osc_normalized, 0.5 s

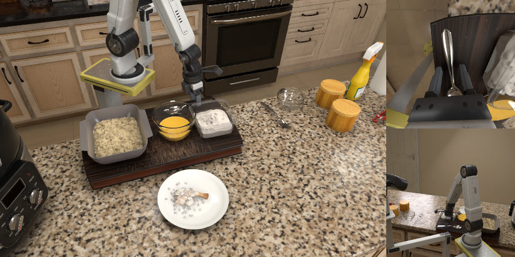R 397 10 70, 7 9 -99, 81 -59 0, 34. Camera 764 -775 695, -32 67 -66, 90 43 0

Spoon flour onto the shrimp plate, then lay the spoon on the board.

[-0.005, -0.011, 0.617, 0.000, 0.000, 0.000, -0.97]
